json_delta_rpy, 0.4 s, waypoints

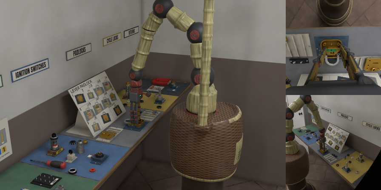R 428 -13 49, -1 0 -100, -5 100 0, 50. Base. Camera -412 1736 892, 39 -86 -34, -91 -41 0

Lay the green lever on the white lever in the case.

{"arm": {"position": {"x": 0.1, "y": 1.0, "z": -0.7}, "rotation": {"roll": -0.1, "pitch": 0.1, "yaw": 0.3}, "grip": 0.49}, "base": {"forward": -0.2, "left": 0.3, "turn_left": 0.0}}
